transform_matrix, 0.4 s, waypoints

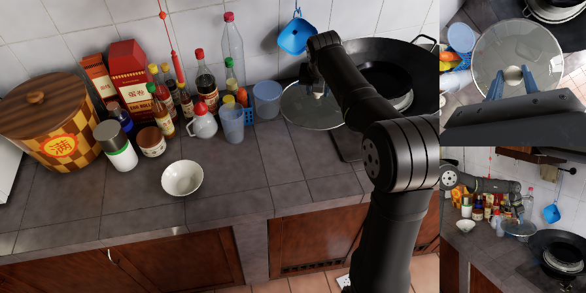R 615 -56 1118, 31 -14 -94, -41 -91 0, 39. Camera -93 244 1821, 63 3 -78, -12 -98 -13
matrix: 0.860 -0.407 0.310 0.615 -0.383 -0.914 -0.135 -0.056 0.338 -0.003 -0.941 1.118; gripper: 0.039

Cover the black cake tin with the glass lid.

matrix: 0.857 -0.409 0.312 0.679 -0.384 -0.912 -0.141 -0.193 0.342 0.001 -0.940 1.119; gripper: 0.029
